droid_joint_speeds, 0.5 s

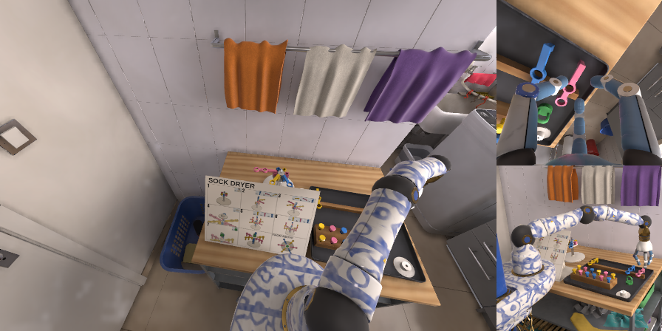R joints 27 76 -43 41 44 72 38, 558 -421 72, 3 -2 -100, -4 -100 2, 41, tips 0 -28 147, 24 14 147, -25 15 147. Torso joints 594. Base. Camera 18 164 797, 66 11 -74, 17 -99 0

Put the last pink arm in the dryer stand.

[0.04, 0.11, 0.04, -0.08, 0.01, -0.04, 0.00, 0.71, 0.000, 0.000, 0.000, 0.000, 0.000, 0.000, 0.000, 0.000, 0.000, 0.000, 0.000, 0.000, 0.000]
